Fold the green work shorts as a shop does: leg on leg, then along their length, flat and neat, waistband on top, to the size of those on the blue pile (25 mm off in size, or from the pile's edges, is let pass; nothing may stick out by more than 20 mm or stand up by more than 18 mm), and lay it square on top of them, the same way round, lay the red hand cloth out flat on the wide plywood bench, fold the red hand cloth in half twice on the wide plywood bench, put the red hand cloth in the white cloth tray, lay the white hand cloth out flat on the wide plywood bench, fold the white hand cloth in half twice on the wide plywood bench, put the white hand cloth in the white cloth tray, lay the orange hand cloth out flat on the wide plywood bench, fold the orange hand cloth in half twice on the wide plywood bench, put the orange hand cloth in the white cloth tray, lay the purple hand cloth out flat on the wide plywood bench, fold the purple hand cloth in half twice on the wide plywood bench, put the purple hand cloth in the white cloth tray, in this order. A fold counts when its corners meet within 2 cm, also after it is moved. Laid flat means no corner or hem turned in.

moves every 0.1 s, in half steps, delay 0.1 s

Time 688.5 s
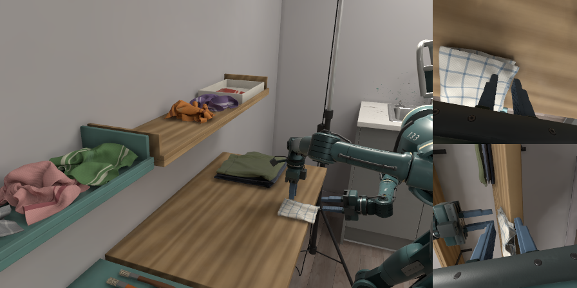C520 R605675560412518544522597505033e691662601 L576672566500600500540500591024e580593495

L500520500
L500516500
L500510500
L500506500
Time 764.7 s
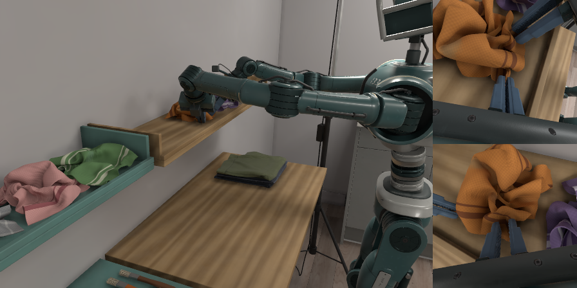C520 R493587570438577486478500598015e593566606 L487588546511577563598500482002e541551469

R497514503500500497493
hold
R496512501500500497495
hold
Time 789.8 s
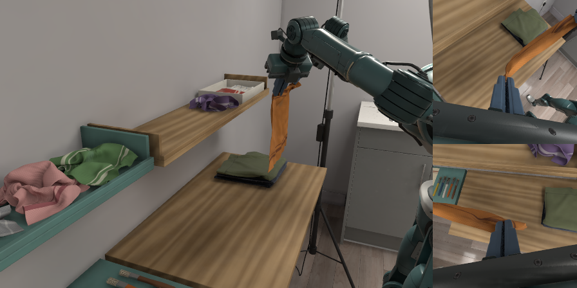C520 R565555553441581501501500600003e632551606 L543555502487581557597500524002e586537410

hold
hold
hold
hold
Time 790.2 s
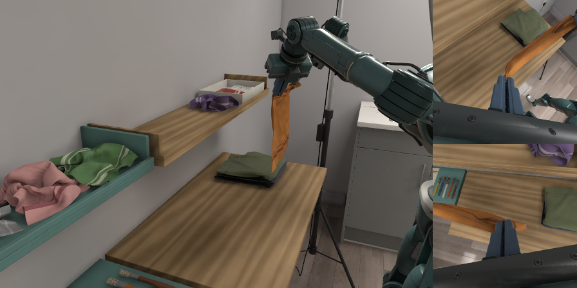C520 R565555553441581501501500600003e632551606 L543555502487581557597500524002e586537410

hold
hold
hold
hold
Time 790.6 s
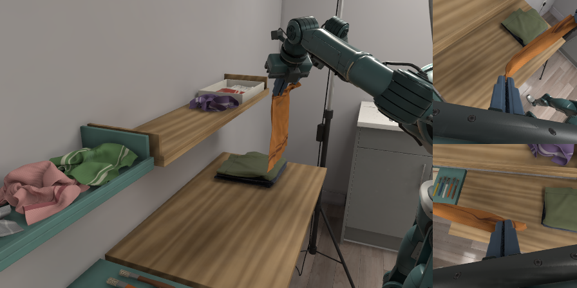C520 R565555553441581501501500600003e632551606 L543555502487581557597500524002e586537410

hold
hold
hold
hold
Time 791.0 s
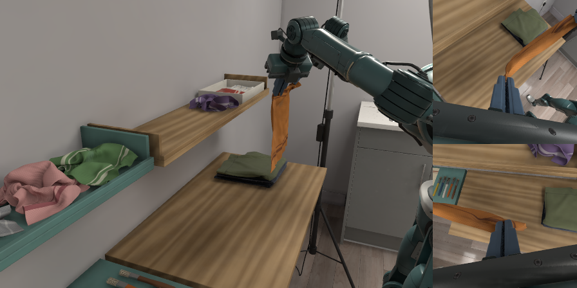C520 R565555553441581501501500600003e632551606 L543555502487581557597500524002e586537410

hold
R500502500 L500502500
R500510500e500510500 L500510500e500510500
R500522500e500522500 L500522500e500524500
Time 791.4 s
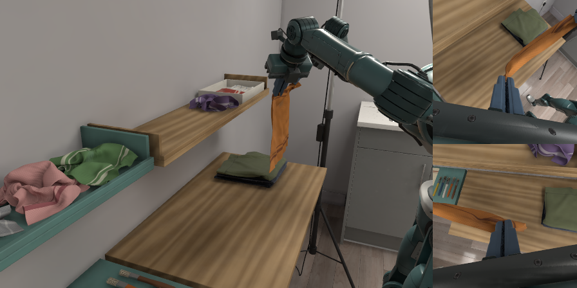C520 R565555553441581501501500600003e632551606 L543555502486581557597500524002e586537410

R500534500e500536500 L500536500e500536500
R500544500e501544501 L500546500e501542499
R500554500e501550501 L500554500e500548497
R500550500e501546501 L500548500e499546499
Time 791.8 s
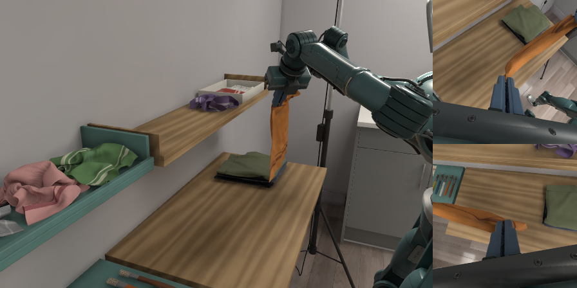C520 R565564553441581501501500600003e632558606 L543564502486581557597500524002e586544410

R500542500e500540500 L499540499e500540500
R500538500e500540500 L500538500e500538500
R500536500e500538500 L500536500e500538500
R500536500e500536500 L500536500e500538500
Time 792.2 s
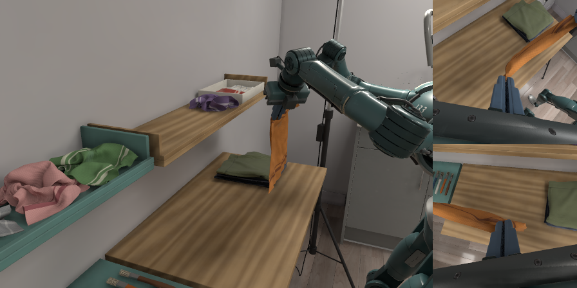C520 R565574553441581501501500600003e632568606 L543574502487581557597500524002e586553410

R500538500e500538500 L500538500e500538500
R500538500e500538500 L500538500e500538500
R500536500e500538500 L500536500e500536500
R500536500e500536500 L500536500e500536500
